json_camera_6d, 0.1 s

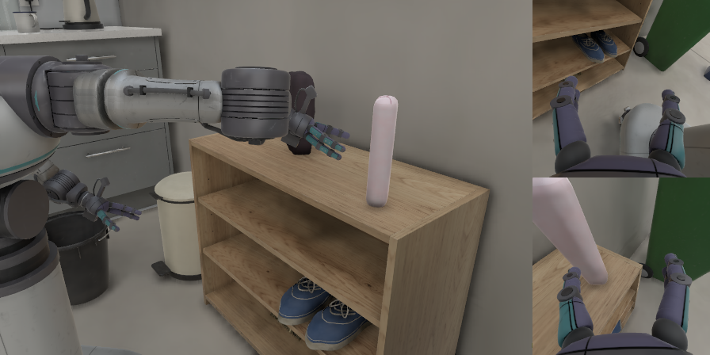R 130 -60 697, 90 43 -11, -29 38 -88, 83, tips 0 -50 96, 8 49 97, -8 49 97. L -321 100 925, 89 46 -4, -16 21 -97, 83, tips 0 50 96, 8 -49 97, -8 -49 97. Camera 978, -2 -92 -38
{"right": {"position": [0.130, -0.060, 0.697], "rotation": [0.341, -0.819, -0.462, -0.285, 0.378, -0.881], "gripper": 0.083, "thumb": [0.000, -0.050, 0.096], "index": [0.008, 0.049, 0.097], "middle": [-0.008, 0.049, 0.097]}, "left": {"position": [-0.321, 0.100, 0.925], "rotation": [0.434, -0.863, -0.257, -0.156, 0.209, -0.965], "gripper": 0.083, "thumb": [0.000, 0.050, 0.096], "index": [0.008, -0.049, 0.097], "middle": [-0.008, -0.049, 0.097]}}

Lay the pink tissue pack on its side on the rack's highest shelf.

{"right": {"position": [0.130, -0.059, 0.697], "rotation": [0.340, -0.820, -0.461, -0.286, 0.377, -0.881], "gripper": 0.083, "thumb": [0.000, -0.050, 0.096], "index": [0.008, 0.049, 0.097], "middle": [-0.008, 0.049, 0.097]}, "left": {"position": [-0.321, 0.110, 0.929], "rotation": [0.434, -0.863, -0.257, -0.156, 0.209, -0.965], "gripper": 0.083, "thumb": [0.000, 0.050, 0.096], "index": [0.008, -0.049, 0.097], "middle": [-0.008, -0.049, 0.097]}}
